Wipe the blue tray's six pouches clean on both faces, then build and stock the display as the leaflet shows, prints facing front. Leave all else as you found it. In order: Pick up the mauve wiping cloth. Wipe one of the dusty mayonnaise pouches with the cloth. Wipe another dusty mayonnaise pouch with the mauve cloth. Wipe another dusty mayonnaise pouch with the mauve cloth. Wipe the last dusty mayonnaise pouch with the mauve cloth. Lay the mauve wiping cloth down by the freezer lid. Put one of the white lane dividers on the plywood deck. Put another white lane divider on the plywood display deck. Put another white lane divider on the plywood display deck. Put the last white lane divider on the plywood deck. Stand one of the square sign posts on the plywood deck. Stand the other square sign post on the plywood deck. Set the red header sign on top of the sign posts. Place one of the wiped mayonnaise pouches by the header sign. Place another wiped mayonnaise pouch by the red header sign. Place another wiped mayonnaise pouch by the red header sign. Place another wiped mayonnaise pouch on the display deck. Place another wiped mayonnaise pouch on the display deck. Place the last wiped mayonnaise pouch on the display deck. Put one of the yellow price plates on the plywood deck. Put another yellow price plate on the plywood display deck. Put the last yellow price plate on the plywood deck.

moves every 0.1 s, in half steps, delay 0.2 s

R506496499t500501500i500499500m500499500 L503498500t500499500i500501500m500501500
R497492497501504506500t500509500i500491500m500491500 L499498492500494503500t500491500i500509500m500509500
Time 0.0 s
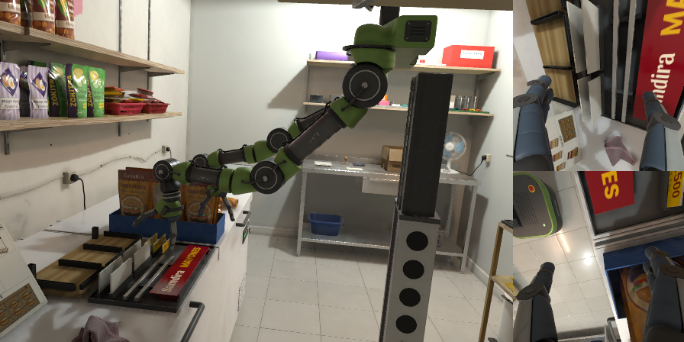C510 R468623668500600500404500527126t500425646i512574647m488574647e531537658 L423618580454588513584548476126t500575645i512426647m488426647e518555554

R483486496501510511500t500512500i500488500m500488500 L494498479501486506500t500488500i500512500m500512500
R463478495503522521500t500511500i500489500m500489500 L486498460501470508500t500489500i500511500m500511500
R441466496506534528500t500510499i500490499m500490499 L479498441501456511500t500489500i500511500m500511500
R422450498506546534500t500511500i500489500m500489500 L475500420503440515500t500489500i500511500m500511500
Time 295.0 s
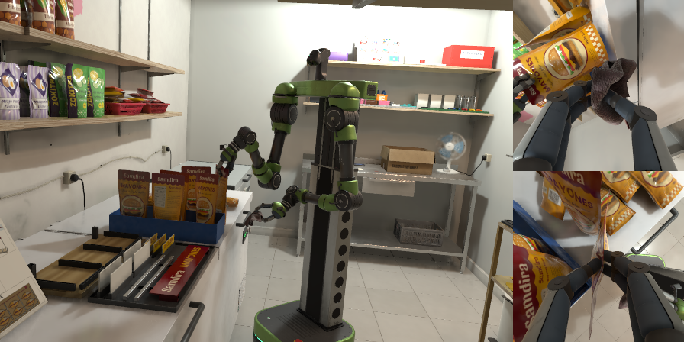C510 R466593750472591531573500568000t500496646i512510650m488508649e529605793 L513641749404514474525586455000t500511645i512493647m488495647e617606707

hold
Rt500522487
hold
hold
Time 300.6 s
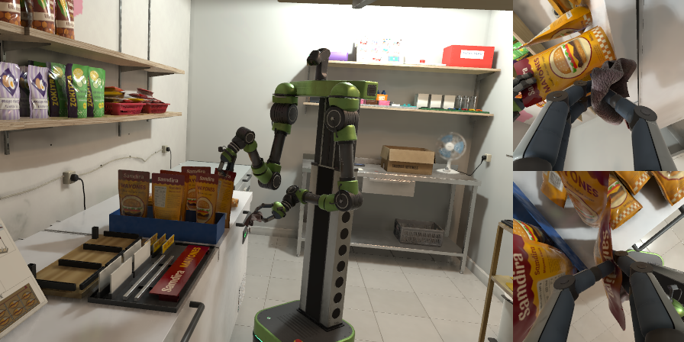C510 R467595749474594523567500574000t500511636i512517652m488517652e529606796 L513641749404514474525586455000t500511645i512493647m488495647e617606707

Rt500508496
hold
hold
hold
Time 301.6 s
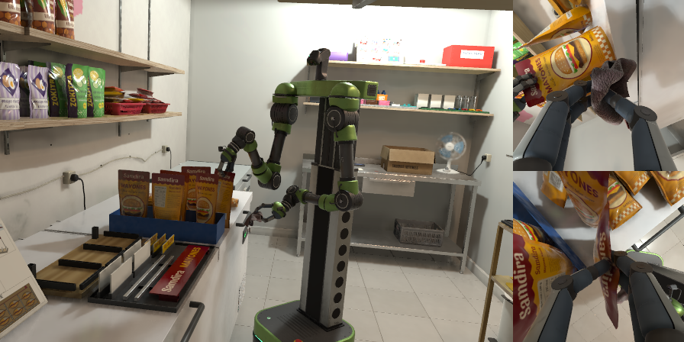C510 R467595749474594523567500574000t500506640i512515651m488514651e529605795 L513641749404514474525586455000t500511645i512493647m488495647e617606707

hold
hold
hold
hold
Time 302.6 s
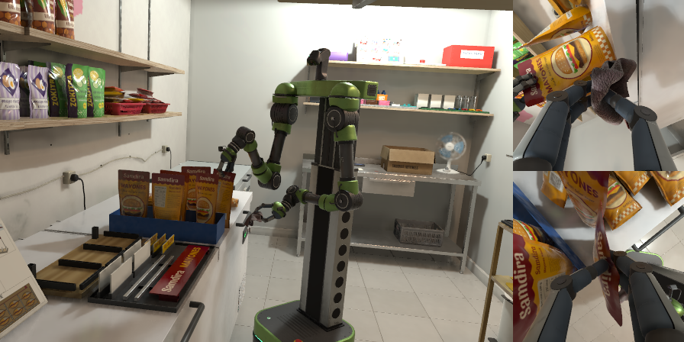C510 R467595749474594523567500574000t500505640i512514651m488514651e529605795 L513641749404514474525586455000t500511645i512493647m488495647e618606707

hold
hold
hold
hold
Rt500512493
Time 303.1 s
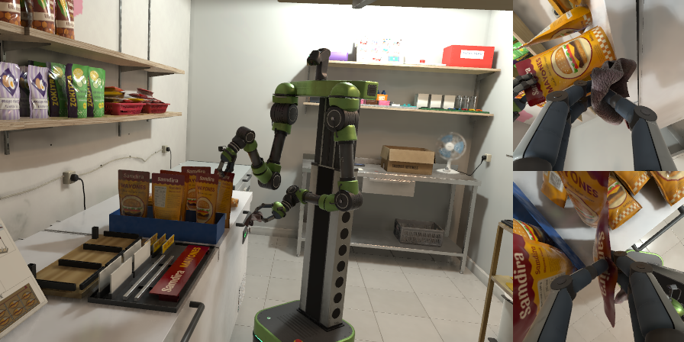C510 R467595749474594523567500574000t500504641i512514651m488513650e529605795 L513641749404514474525586455000t500511645i512493647m488495647e618606707

R500506503t500508495i500477489m500479490
Rt500493500i500493494m500495495
Rt500477503i500510497m500512498
Rt500479502i500515497m500516498
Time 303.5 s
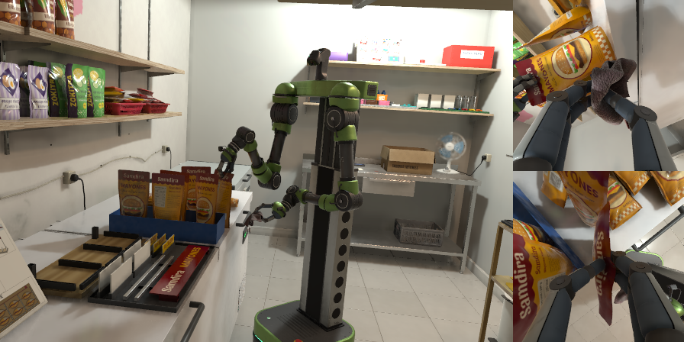C510 R467595749474594523567500574000t500499643i512511649m488509648e529605796 L513641749404514474525586455000t500511645i512493647m488495647e618606707

Rt500472502i500518499m500520500
Rt500478500i500510500m500511500
Rt500486500
Rt500499500m500501500
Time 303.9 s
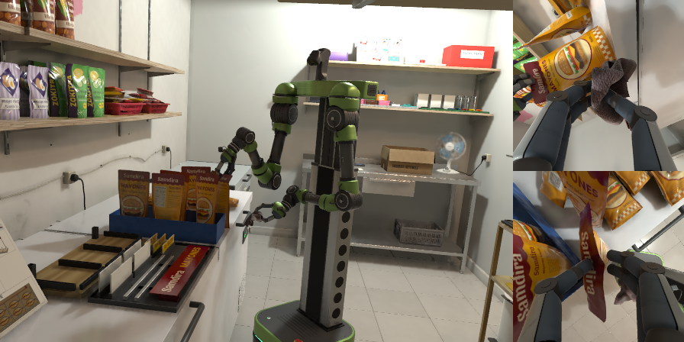C510 R467596749474594523567500574033t500475645i512525646m488524646e529606796 L513641749404514474525586455000t500511645i512493647m488495647e618606707

R504498501502502501500t500505500
R504500501503502505500
R506502502505502507500
R505502504506502508500t500502500
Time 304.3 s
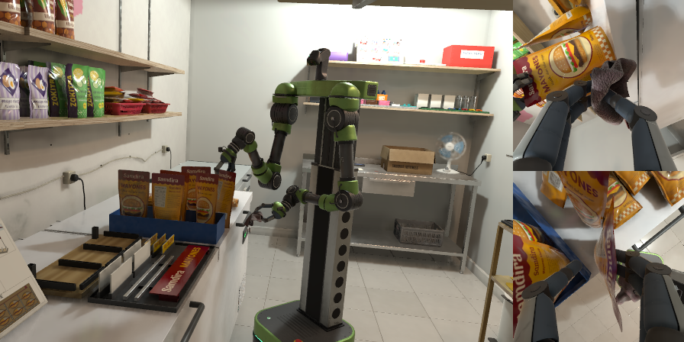C510 R467596749474594524567500574040t500469645i512527647m488527646e529606796 L513641749404514474525586455000t500511645i512493647m488495647e618606707

R505502504506502508500
R505502504506502508500
R506502502508502509500
R505502504508502509500
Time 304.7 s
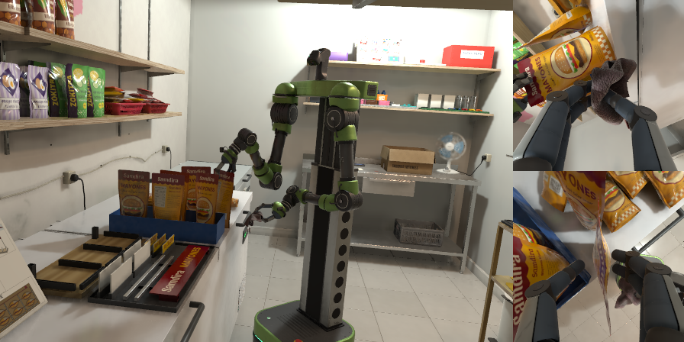C510 R467596749470592527568500573038t500472645i512527647m488527646e531606797 L513641749404514474525586455000t500511645i512493647m488495647e618606707

R506502502509502508500
R505502504508502506500
R506502505506502508500
R506502505506502508500
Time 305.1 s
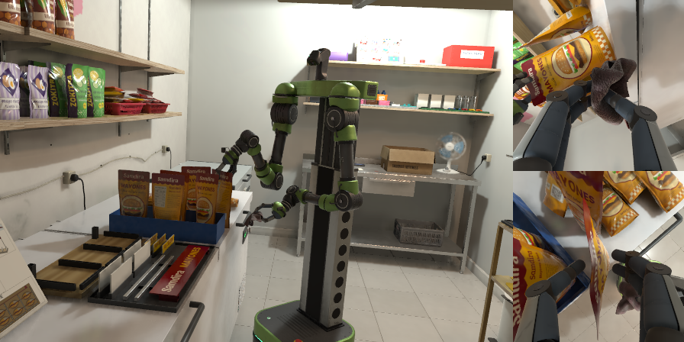C510 R468596750467589532569500573038t500472645i512527647m488527646e532606797 L513641749404514474525586455000t500511645i512493647m488495647e618606707

R505502504505500507500
R503500503505500504500
hold
hold
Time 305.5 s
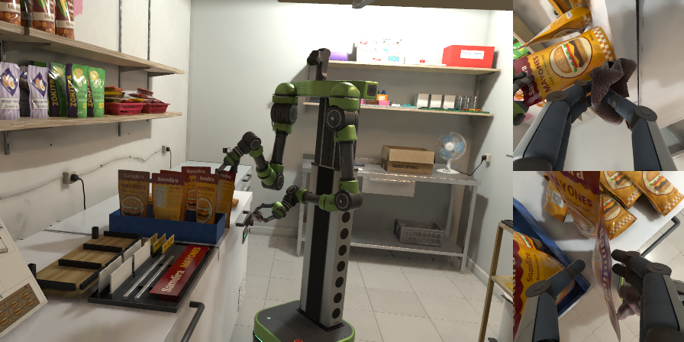C510 R468597750463586535569500572038t500472645i512527647m488527646e534607798 L513641749404514474525586455000t500511645i512493647m488495647e618606707

hold
R503500500i500499500
R503510500499502502500t500501500m500499500
R503520500t500507499i500494499m500494499
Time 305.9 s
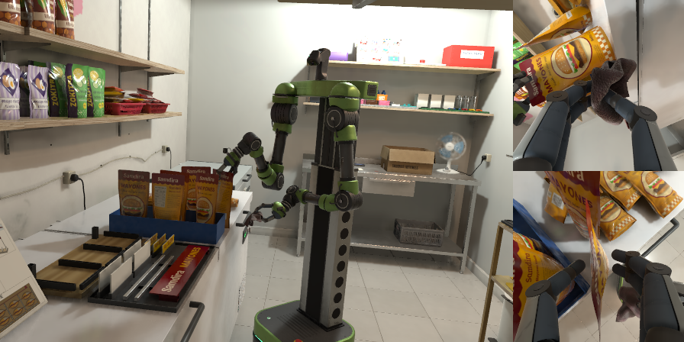C510 R468597750463586536569500572038t500472645i512527647m488527646e534607798 L513641749404514474525586455000t500511645i512493647m488495647e618606707

R501528498500502500500t500501500i500499500m500499500
R501528498500502500500t500508498i500493498m500493498
R501520498t500500501i500499501m500499501
Rt500504499i500496499m500497499
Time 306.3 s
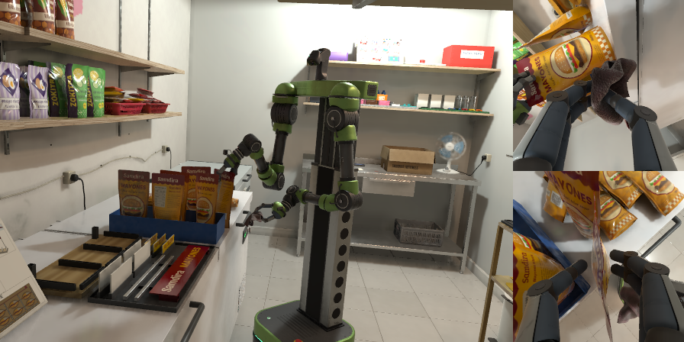C510 R468600750463586536570500571031t500475645i512524646m488524646e535607800 L513641749404514474525586455000t500511645i512493647m488495647e618606707

R502502501t500497501i500502501m500502501
Rt500502501i500497501m500497501
Rt500502501i500496501m500497501
Rm500496500
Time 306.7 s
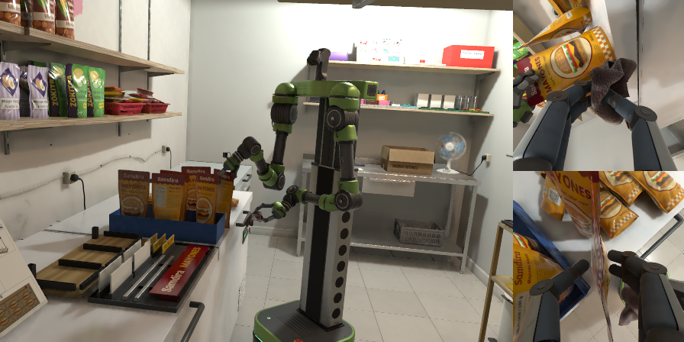C510 R468602749463586537570500571027t500477645i512522646m488522646e535607801 L513641749404514474525586455000t500511645i512493647m488495647e618606707

Rt500505500i500494500m500495500
Rt500505500i500494500m500495500
Rt500505500i500494500m500495500
Rt500505500i500494500m500495500
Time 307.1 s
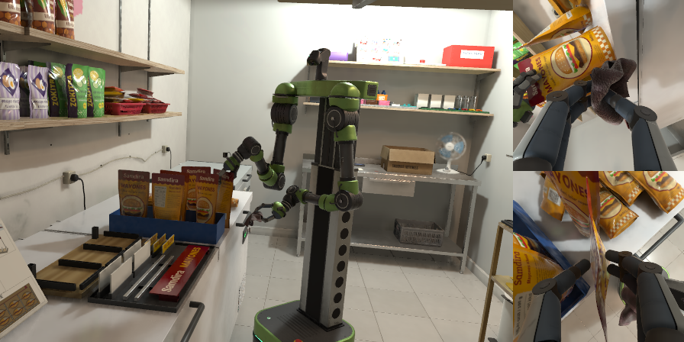C510 R468602750463586537570500571019t500481645i512516647m488518647e535607801 L513641749404514474525586455000t500511645i512493647m488495647e618606707

Rt500505500i500494500m500495500
Rt500505500i500494499m500495500
Rt500505500i500494499m500495500
Rt500505500i500494500m500494500
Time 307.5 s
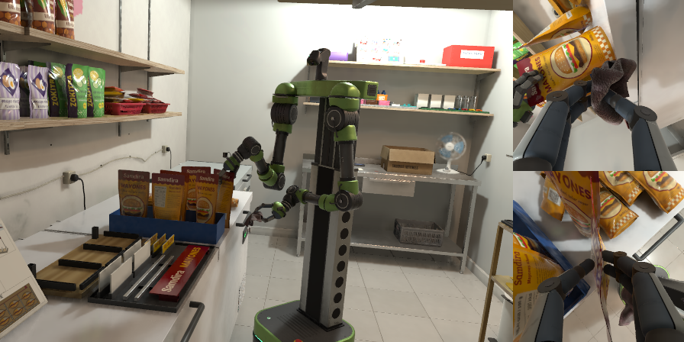C510 R468602750463586537570500571007t500487645i512510647m488512647e535607801 L513641749404514474525586455000t500511645i512493647m488495647e618606707

Rt500505500i500494500m500494500
Rt500506500i500494500m500494500
Rt500507499i500494499m500493499
Rt500503499m500492499
